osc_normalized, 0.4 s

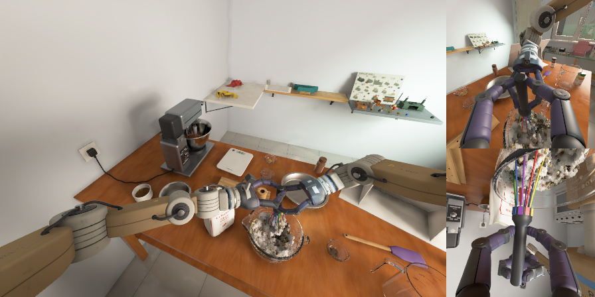R 438 -186 219, -14 86 -48, -99 -16 0, 14, tips 0 -15 145, 0 15 145. L 439 -169 296, 32 -93 -16, -95 -32 2, 14, tips 0 16 146, 0 -15 145. Base. Head 1 38. Camera 104 -1 725, 79 2 -62, 3 -100 0

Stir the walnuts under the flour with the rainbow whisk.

[-0.289, 0.330, -0.069, 0.000, 0.000, 0.000, 1.00, 0.000, 0.000, 0.000, 0.000, 0.000, 0.000, -0.291, 0.331, -0.068, 0.000, 0.000, 0.000, 1.00, 0.000, 0.000, 0.000, 0.000, 0.000, 0.000, 0.000, 0.000, 0.000, 0.000, 0.000]
